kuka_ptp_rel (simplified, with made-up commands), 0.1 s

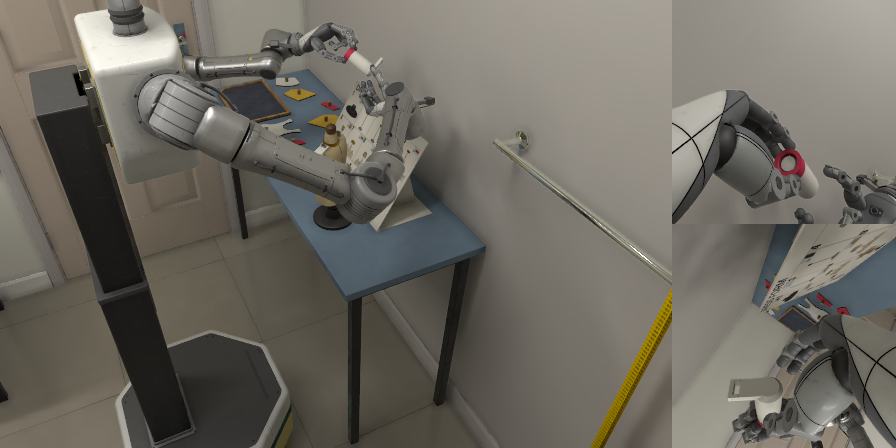R joints 51 30 -46 87 125 -41 114, 663 106 1192, 1 85 52, -1 52 -85, 56, tips 13 15 134, 25 87 135, 7 87 136, -11 44 71. L joints 15 51 -26 118 25 -2 66, 629 187 1240, 40 -85 -34, -70 -4 -72, 27, tips 15 -29 134, 26 -73 136, 7 -73 135, -11 -46 60. Torso joints 896. Base. Camera -63 -1204 1916, 32 70 -64, 90 -43 -1

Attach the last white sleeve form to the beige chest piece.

R: PTP_REL {A1 0.47, A2 -0.28, A3 -0.35, A4 0.15, A5 -0.34, A6 0.58, A7 0.64}
R: GRIP(46.8)
L: GRIP(12.0)
